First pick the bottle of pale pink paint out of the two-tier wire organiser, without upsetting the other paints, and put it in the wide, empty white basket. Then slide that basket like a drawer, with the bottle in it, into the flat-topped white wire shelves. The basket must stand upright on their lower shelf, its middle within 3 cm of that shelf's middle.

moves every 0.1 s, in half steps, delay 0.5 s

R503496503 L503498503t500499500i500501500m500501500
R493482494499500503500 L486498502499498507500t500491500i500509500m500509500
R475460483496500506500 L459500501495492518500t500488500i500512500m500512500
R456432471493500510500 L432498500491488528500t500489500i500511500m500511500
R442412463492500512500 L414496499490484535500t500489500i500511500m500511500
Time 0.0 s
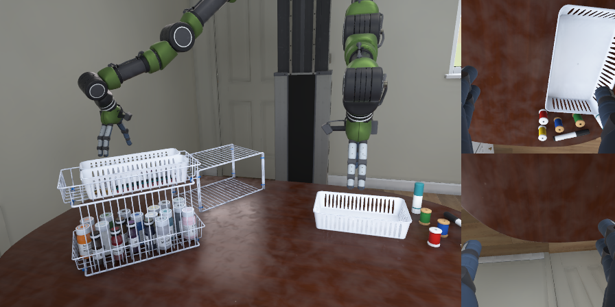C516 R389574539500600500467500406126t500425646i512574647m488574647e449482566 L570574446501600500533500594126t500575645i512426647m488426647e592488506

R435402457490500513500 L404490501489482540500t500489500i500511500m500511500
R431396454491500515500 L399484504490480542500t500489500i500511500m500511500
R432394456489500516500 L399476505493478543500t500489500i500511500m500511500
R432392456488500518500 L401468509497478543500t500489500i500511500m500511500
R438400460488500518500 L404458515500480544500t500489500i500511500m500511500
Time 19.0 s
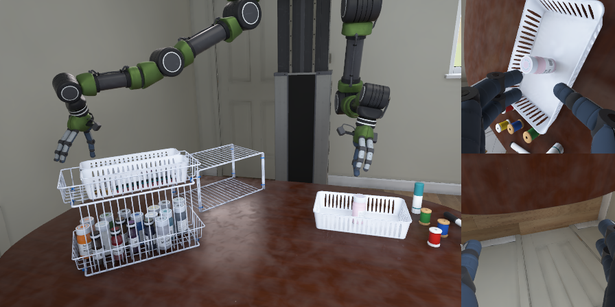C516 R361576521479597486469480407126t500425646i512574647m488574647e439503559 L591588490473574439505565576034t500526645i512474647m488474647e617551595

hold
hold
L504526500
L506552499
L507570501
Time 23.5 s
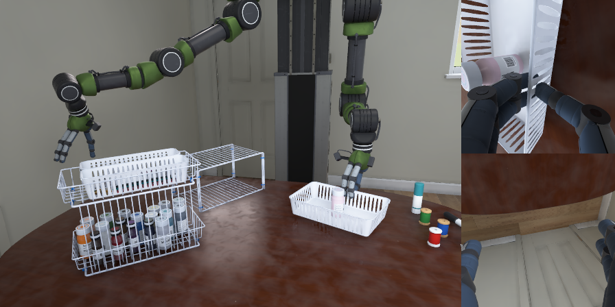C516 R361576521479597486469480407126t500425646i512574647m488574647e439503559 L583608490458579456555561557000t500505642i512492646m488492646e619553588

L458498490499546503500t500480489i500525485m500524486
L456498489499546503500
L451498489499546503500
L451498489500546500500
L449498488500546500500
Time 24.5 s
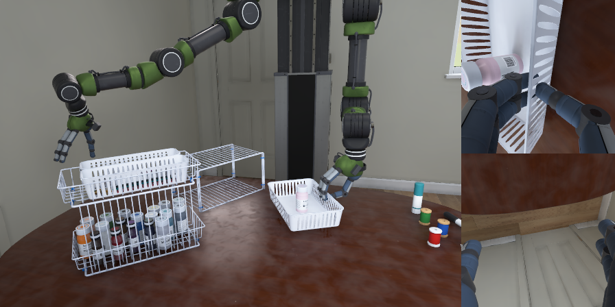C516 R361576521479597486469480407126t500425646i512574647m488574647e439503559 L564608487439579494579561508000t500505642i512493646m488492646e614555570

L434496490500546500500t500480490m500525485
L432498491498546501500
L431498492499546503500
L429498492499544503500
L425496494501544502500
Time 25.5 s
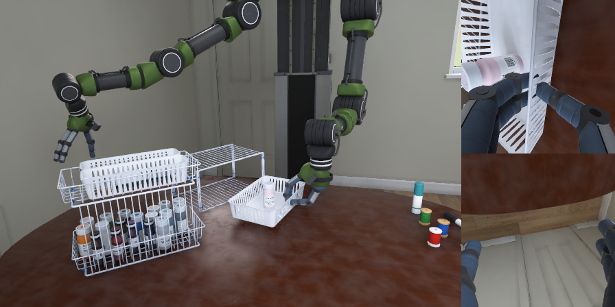C516 R361576521479597487469480407126t500425646i512574647m488574647e439503559 L536609483449579535565561455000t500505643i512493646m488493646e599551545

hold
hold
hold
L503498501502500499500
hold
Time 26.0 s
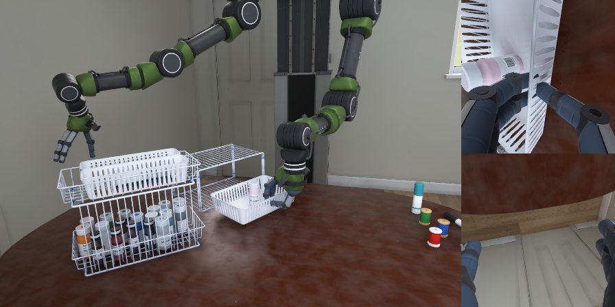C516 R361576521479597487469480407126t500425646i512574647m488574647e439503559 L522609483462579548550561438000t500505643i512493646m488493646e588545535

hold
hold
L491500515499500498500
L479500531
L467502548499500498500t500481490i500525484m500525484
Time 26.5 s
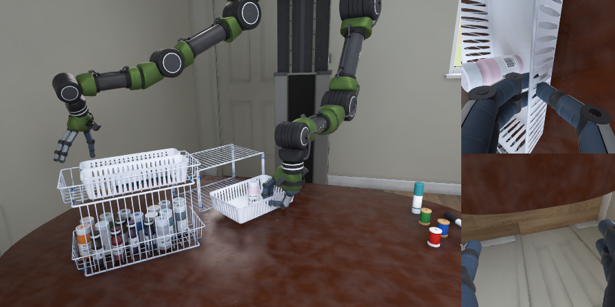C516 R361576521479597486469480407126t500425646i512574647m488574647e439503559 L522608483462579548549561438000t500505643i512493646m488493646e588545535

L459500556499500498500
L455500562
L452498565
L447498572
L441498579
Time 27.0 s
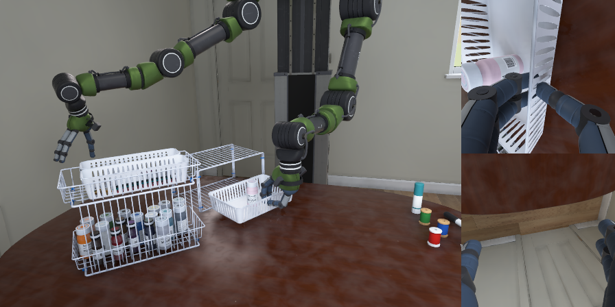C516 R361576521479597487469480407126t500425646i512574647m488574647e439503559 L520609485463579548549561438000t500505643i512493646m488493646e587545535

L438498582
L440500582
L447502572
L453504562
L465508549
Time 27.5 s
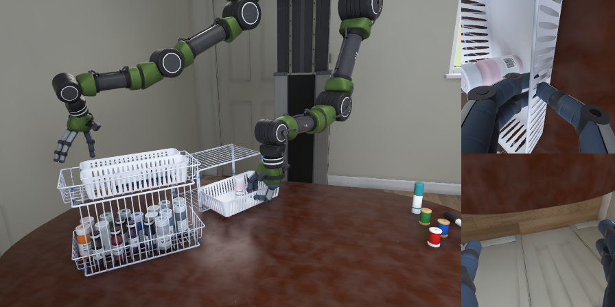C516 R361576521479597487469480407126t500425646i512574647m488574647e439503559 L510609498464580548550560437000t500506643i512493646m488493646e584546541

L475512537
L486510524
hold
hold
hold
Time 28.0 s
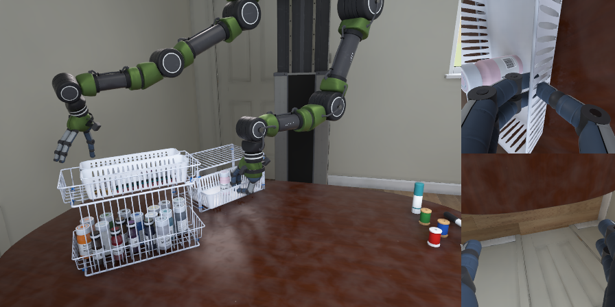C516 R361576521479597486469480407126t500425646i512574647m488574647e439503559 L497610514464580548550560437000t500506643i512493646m488493646e580546546

L503500501t500486494i500520489m500520489
Lt500495498i500507497m500507497
Lt500501500i500499500m500499500
Lt500502500i500498500m500498500
Lt500503500i500497500m500498500
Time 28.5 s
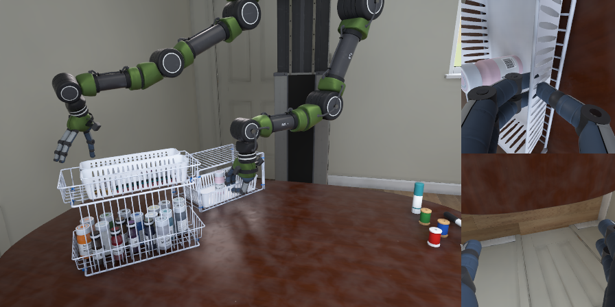C516 R361576521479597486469480407126t500425646i512574647m488574647e439503559 L493612519464580548550560437000t500506643i512493646m488493646e579546547

Lt500504500i500497499m500497499
Lt500513501i500489499m500489499
Li500490500m500490500
Lt500509502
Lt500504501
L503498501503500501500
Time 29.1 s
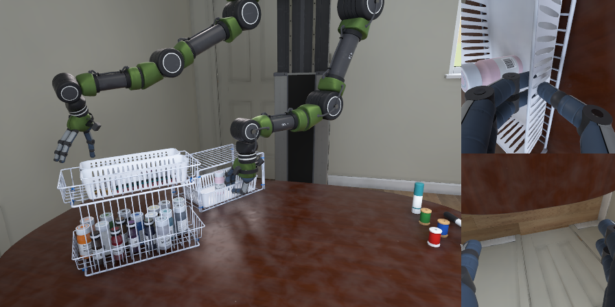C516 R361576521479597486469480407126t500425646i512574647m488574647e439503559 L493612519464580548550560438001t500508644i512490647m488490647e579546547

L504494498510500509500
L504492498521500517500
L505492498528500525500
L505492498532500527500
L506490495533500529500
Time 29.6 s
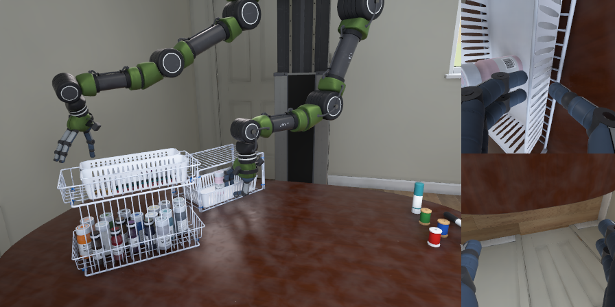C516 R361576521479597486469480407126t500425646i512574647m488574647e439503559 L493612519464580548550560438024t500521645i512480646m488480646e579546547

L511486491535498528500
L519480478529498526500
L530476465524500520500
L543470450514500511500
L552464440504500505500
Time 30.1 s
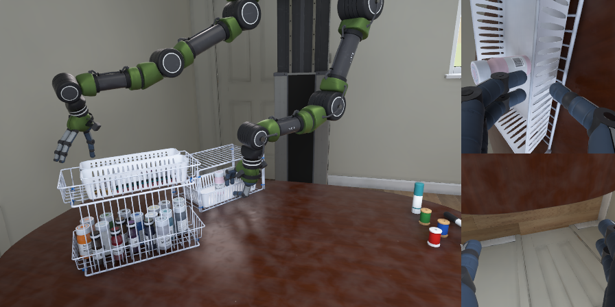C516 R361576521479597486469480407126t500425646i512574647m488574647e439503559 L493610519455567559542574448025t500522645i512479646m488480646e581546545

L554446434495500498500
L551430438488500492500
L544420447484500488500
L536424462485500487500
L521448478489500490500
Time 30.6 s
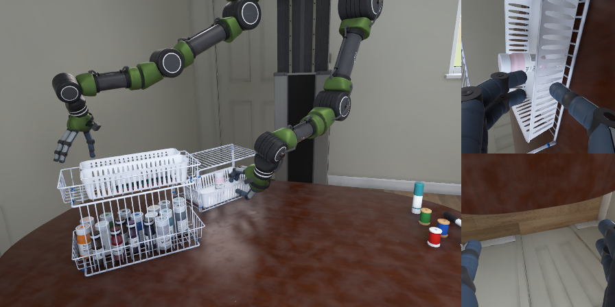C516 R361576521479597486469480407126t500425646i512574647m488574647e439503559 L497606514445545570528589465025t500522645i512479646m488480646e584546539

L511474491
hold
hold
hold
hold
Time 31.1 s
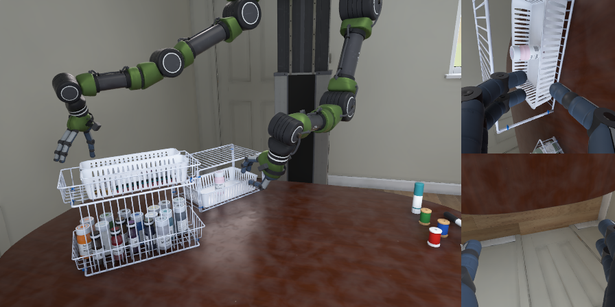C516 R361576521479597486469480407126t500425646i512574647m488574647e439503559 L507592501447553566533585458025t500522645i512479646m488480646e587546537

hold
hold
hold
hold
hold
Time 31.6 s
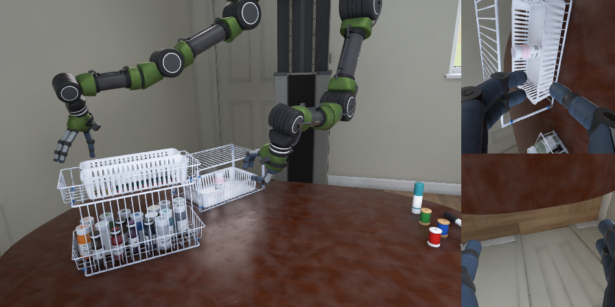C516 R361576521479597486469480407126t500425646i512574647m488574647e439503559 L509589499449556565535583456025t500522645i512479646m488480646e587546537

hold
hold
hold
hold
hold
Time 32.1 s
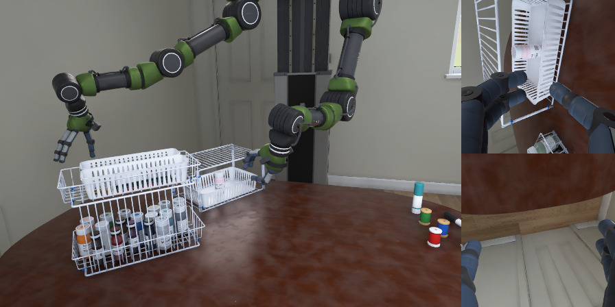C516 R361576521479597486469480407126t500425646i512574647m488574647e439503559 L508589499449556565535583456025t500522645i512479646m488480646e587546537

done
